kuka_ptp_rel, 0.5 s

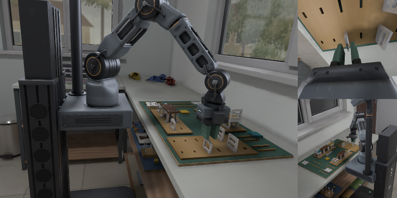R joints 41 37 101 0 42 -131, 416 -307 82, 0 0 -100, 100 0 0, 19. Torso joints 465. Base. Camera 49 -905 372, 23 94 -26, 97 -22 6

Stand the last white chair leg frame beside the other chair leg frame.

PTP_REL {A1 -0.06, A2 3.40, A3 0.07, A4 -0.24, A5 -3.70, A6 0.53}
GRIP(0.3)
